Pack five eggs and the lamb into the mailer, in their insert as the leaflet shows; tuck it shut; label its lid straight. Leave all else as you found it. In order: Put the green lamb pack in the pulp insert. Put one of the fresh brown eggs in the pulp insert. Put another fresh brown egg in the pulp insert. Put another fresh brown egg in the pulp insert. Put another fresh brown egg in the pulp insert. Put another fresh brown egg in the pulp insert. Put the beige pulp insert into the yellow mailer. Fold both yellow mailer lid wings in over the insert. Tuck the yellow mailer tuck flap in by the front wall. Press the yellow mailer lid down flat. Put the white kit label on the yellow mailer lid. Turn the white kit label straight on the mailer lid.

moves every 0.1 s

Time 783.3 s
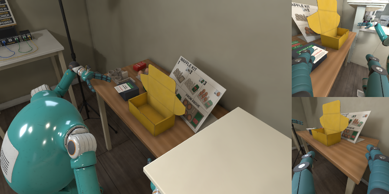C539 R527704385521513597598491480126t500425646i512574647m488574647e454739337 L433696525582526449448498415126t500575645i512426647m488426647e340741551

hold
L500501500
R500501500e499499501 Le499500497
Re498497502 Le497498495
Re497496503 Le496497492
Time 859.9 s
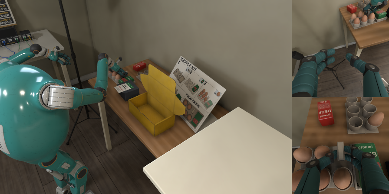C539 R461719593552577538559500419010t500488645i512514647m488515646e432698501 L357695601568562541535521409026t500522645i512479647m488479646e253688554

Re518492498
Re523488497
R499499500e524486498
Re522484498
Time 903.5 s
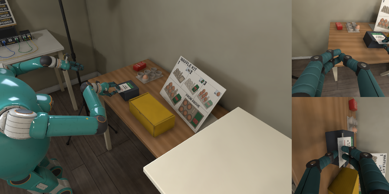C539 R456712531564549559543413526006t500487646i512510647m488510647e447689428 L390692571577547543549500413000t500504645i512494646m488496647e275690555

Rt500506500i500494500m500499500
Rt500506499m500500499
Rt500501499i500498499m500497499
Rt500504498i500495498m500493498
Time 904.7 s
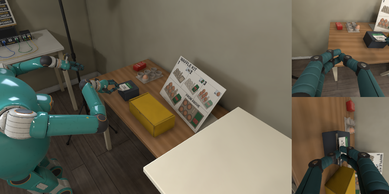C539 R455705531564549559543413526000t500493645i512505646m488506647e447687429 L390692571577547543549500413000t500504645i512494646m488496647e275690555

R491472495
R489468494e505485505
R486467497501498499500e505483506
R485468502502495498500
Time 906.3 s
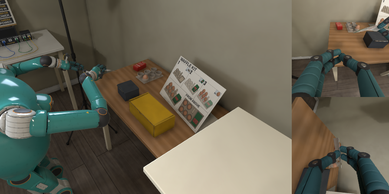C539 R433686552524530592513405528000t500493645i512505646m488506647e450679431 L390692571577547543549500413000t500504645i512494646m488496647e275690555

R500500500
hold
B500500499
B502498493
B506495480
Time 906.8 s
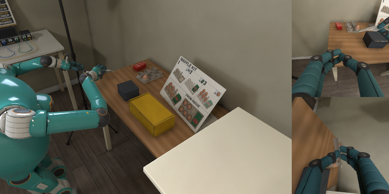C539 R434686551525530592513405528000t500493645i512505646m488506647e450679430 L391692570578547543548500412000t500504645i512494646m488496647e277690555

B510491465
B513487452
B515484441
B517482433
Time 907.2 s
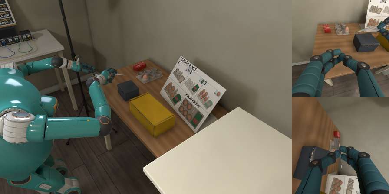C539 R456686536537530588517405526000t500493645i512505646m488506647e455679414 L416692561582547532536500407000t500504645i512494646m488496647e300690561

B519481428
B519481426
B519481427
B517482432
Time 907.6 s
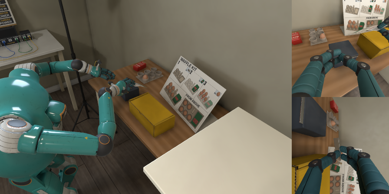C539 R487686506555530578522405521000t500493645i512505646m488506647e459679387 L453692539587547513515500401000t500504645i512494646m488496647e340690565

B515484440
B513487450
B510490462
B507494475
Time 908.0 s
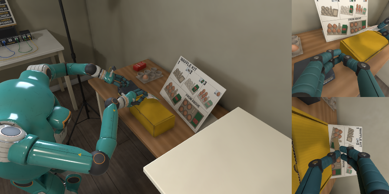C539 R504686481566530568525405518000t500493645i512505646m488506647e458679367 L476692518588547500499500400000t500504645i512494646m488496647e367690561

hold
hold
hold
hold
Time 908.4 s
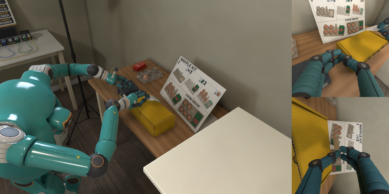C539 R505686478568530567525405517000t500493645i512505646m488506647e457679365 L477692516588547498498500400000t500504645i512494646m488496647e370690561

hold
hold
hold
hold
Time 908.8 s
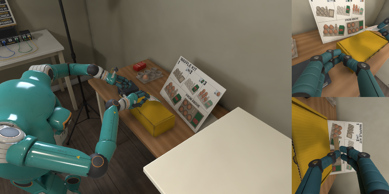C539 R505686478568530567525405517000t500493645i512505646m488506647e457679365 L478692516588547498498500400000t500504645i512494646m488496647e370690561

R501500500 L512500494501504503500
R502500500500499500500 L525500487501507507500
L538499480502510510500
L544500476502513512500
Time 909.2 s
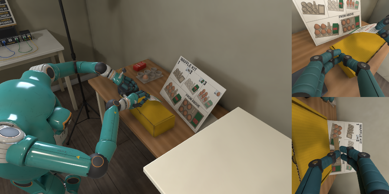C539 R505686478567530567525405518000t500493645i512505646m488506647e458678365 L490692509582556489486501401000t500504645i512494646m488496647e384686561

L547499478502514512500
Ri500494498m500493497 L546499482502514512500
L539499489502512510500
L530499495501509507500
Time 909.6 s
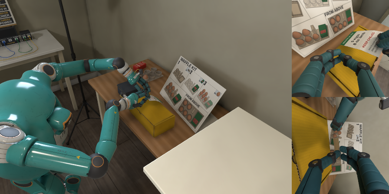C539 R506686478567530567525405518000t500492645i512505646m488506646e458678365 L507692502568569477468500405000t500504645i512494646m488496647e406679554

L516499499501504504500
L505499500500501501500
hold
hold
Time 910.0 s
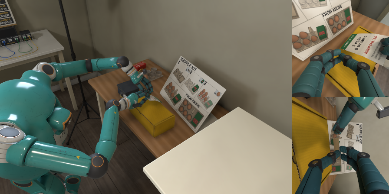C539 R505686478567530568525405518000t500492645i512505646m488506646e458678365 L510692502566571475465500406000t500504645i512494646m488496647e410678552

R500500500
hold
R501504500
R502511499 L500500500
R502516499
